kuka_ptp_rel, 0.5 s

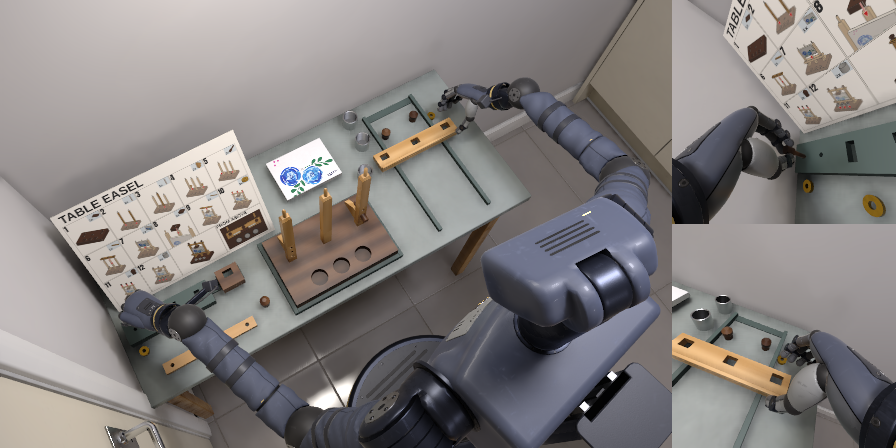R joints 7 51 -9 72 79 -41 -2, 530 -473 73, 8 40 -91, 98 -21 0, 62, tips 15 8 125, 21 85 125, 4 85 125, -13 86 121, -28 88 109. L joints 17 15 5 82 -7 -52 6, 620 426 99, 15 31 -94, -96 -20 -22, 5, tips 14 -35 124, 23 -57 125, 6 -54 125, -10 -42 57, -22 -42 51. Torso joints 765. Base. Camera 105 339 1405, 28 -27 -92, -67 -74 1

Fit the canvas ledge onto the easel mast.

R: GRIP(62.4)
L: PTP_REL {A1 -11.68, A2 0.96, A3 -6.18, A4 10.86, A5 -6.48, A6 11.54, A7 -4.20}
L: GRIP(0.0)
L: SET_thumb({thumb_x -0.1, thumb_y -2.5, thumb_z -1.1})
L: SET_index({index_x 0.4, index_y 1.1, index_z 0.0})
L: SET_middle({middle_x -0.1, middle_y 1.9, middle_z -0.4})
L: SET_ring({ring_x 0.2, ring_y -1.0, ring_z -1.0})
